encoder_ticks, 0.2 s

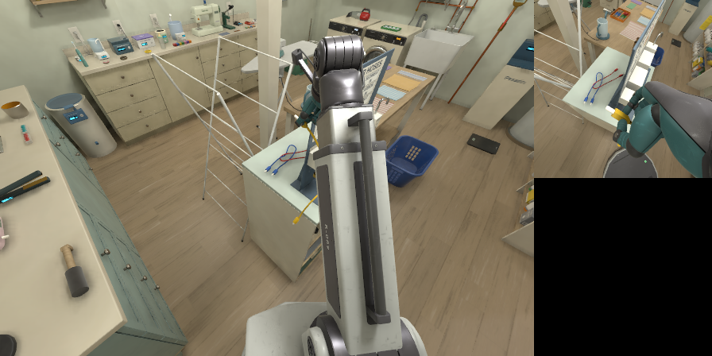R joints -6 130 43 -4 -105 59, 538 72 1332, 3 47 -88, 66 -67 -33, 0, tips 17 36 104, 19 60 104, 7 32 70, -8 29 63, -17 31 56. Torso joints 704. Base. Head 0 49. Camera 32 173 1682, 66 0 -75, 0 -100 0
1980,3528,43,2000,848,2719,0,17,36,104,19,60,104,7,32,70,-8,29,63,-17,31,56,704,0,0,2048,2048,2602

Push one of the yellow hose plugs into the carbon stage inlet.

1979,3528,43,1999,848,2720,0,19,48,96,21,50,99,7,32,70,-9,29,62,-17,31,56,704,-27,-40,2048,2048,2600
